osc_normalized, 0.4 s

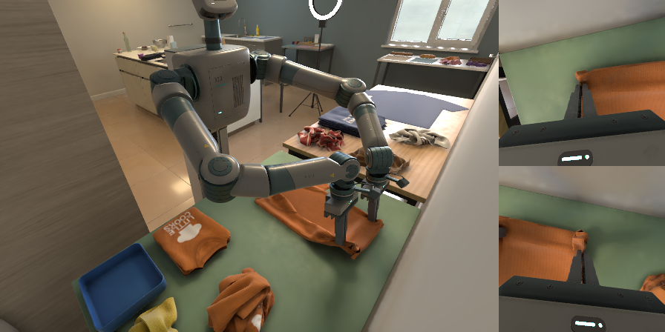R 721 -92 74, 21 -8 -97, 0 -100 8, 4. L 749 135 17, 17 1 -99, -5 -100 -1, 5. Base. Camera 852 -615 699, -59 57 -57, 72 70 -4

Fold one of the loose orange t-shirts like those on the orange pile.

[0.000, -0.084, 0.041, 0.085, 0.008, 0.001, 1.00, -0.026, 0.033, 0.252, -0.015, -0.002, 0.042, 1.00, 0.000, 0.000, 0.000]
